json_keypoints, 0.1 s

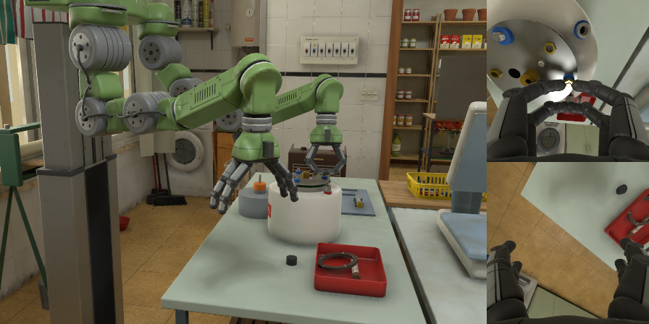R 506 -376 229, 0 1 -100, 76 66 0, 126, tips 19 -85 140, 18 85 140, -18 85 140, -18 -85 140. L 643 48 190, 3 -18 -98, 99 12 1, 7, tips 19 12 130, 18 -11 131, -18 -5 130, -18 6 129. Base. Camera 646 -1236 503, -19 96 -21, 98 19 1
{"right": {"points": [506.0, -377.1, 348.5, 450.5, -424.2, 228.4, 560.8, -328.4, 228.7], "thumb": [18.6, -85.2, 139.8], "index": [18.4, 84.8, 139.8], "middle": [-18.4, 85.1, 139.8], "ring": [-18.4, -85.2, 139.7]}, "left": {"points": [639.0, 70.1, 307.4, 656.2, 49.6, 189.7, 629.0, 46.2, 189.5], "thumb": [18.6, 12.4, 130.1], "index": [18.4, -11.0, 130.6], "middle": [-18.4, -5.4, 129.8], "ring": [-18.4, 6.4, 129.4]}, "base": [0.0, 0.0, 0.000]}

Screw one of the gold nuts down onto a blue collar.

{"right": {"points": [506.3, -377.1, 348.5, 450.7, -424.1, 228.4, 561.1, -328.3, 228.7], "thumb": [18.6, -84.7, 139.8], "index": [18.4, 85.0, 139.9], "middle": [-18.4, 84.9, 139.8], "ring": [-18.4, -84.8, 140.2]}, "left": {"points": [641.9, 70.4, 305.5, 644.1, 45.7, 187.7, 625.3, 52.6, 187.6], "thumb": [18.6, 9.1, 128.0], "index": [18.4, -4.1, 127.3], "middle": [-18.4, -0.2, 127.3], "ring": [-18.4, 1.6, 126.9]}, "base": [0.2, 0.0, 0.000]}
